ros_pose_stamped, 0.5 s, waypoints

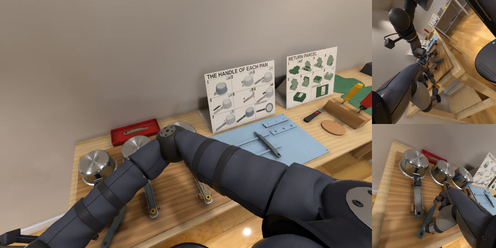R 335 153 861, 3 5 -100, 84 -55 0, 43, tips 15 4 125, 15 81 126, 6 43 74, -10 40 66, -22 39 60. L 299 367 857, 30 -30 -91, 1 95 -31, 5, tips 19 -32 107, 21 -59 108, 7 -45 63, -10 -42 56, -22 -42 50. Base. Head -23 46. Camera 125 -31 1401, 64 -27 -72, -39 -92 0
right_pose: {position: {x: 0.3345, y: 0.1529, z: 0.8607}, orientation: {x: -0.879, y: -0.475, z: -0.026, w: 0.014}}
right_gripper: {position: 0.0432}
right_thumb: {thumb_x: 0.0154, thumb_y: 0.0037, thumb_z: 0.1254}
right_index: {index_x: 0.0152, index_y: 0.0806, index_z: 0.1257}
right_middle: {middle_x: 0.0057, middle_y: 0.0432, middle_z: 0.0743}
right_ring: {ring_x: -0.0099, ring_y: 0.0399, ring_z: 0.0658}
right_little: {little_x: -0.0216, little_y: 0.0389, little_z: 0.0598}
left_pose: {position: {x: 0.2993, y: 0.3671, z: 0.8568}, orientation: {x: -0.017, y: 0.976, z: -0.157, w: 0.150}}
left_gripper: {position: 0.0047}
left_thumb: {thumb_x: 0.0189, thumb_y: -0.0325, thumb_z: 0.1069}
left_index: {index_x: 0.0206, index_y: -0.0593, index_z: 0.1081}
left_middle: {middle_x: 0.0065, middle_y: -0.0450, middle_z: 0.0627}
left_ring: {ring_x: -0.0097, ring_y: -0.0425, ring_z: 0.0557}
left_little: {little_x: -0.0221, little_y: -0.0420, little_z: 0.0505}
base: {forward: 0.0000, left: 0.0000, turn_left: 0.000}
head: {pan: -0.400, tilt: 0.799}

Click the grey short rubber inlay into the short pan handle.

right_pose: {position: {x: 0.3346, y: 0.1535, z: 0.8557}, orientation: {x: -0.894, y: -0.443, z: -0.057, w: 0.034}}
right_gripper: {position: 0.0319}
right_thumb: {thumb_x: 0.0154, thumb_y: 0.0129, thumb_z: 0.1250}
right_index: {index_x: 0.0152, index_y: 0.0724, index_z: 0.1247}
right_middle: {middle_x: 0.0062, middle_y: 0.0432, middle_z: 0.0736}
right_ring: {ring_x: -0.0099, ring_y: 0.0399, ring_z: 0.0654}
right_little: {little_x: -0.0214, little_y: 0.0390, little_z: 0.0594}
left_pose: {position: {x: 0.2992, y: 0.3670, z: 0.8569}, orientation: {x: -0.017, y: 0.976, z: -0.157, w: 0.150}}
left_gripper: {position: 0.0000}
left_thumb: {thumb_x: 0.0206, thumb_y: -0.0445, thumb_z: 0.1008}
left_index: {index_x: 0.0210, index_y: -0.0477, index_z: 0.1007}
left_middle: {middle_x: 0.0065, middle_y: -0.0450, middle_z: 0.0626}
left_ring: {ring_x: -0.0098, ring_y: -0.0426, ring_z: 0.0555}
left_little: {little_x: -0.0218, little_y: -0.0420, little_z: 0.0504}
base: {forward: 0.0000, left: 0.0000, turn_left: -0.001}
head: {pan: -0.402, tilt: 0.798}
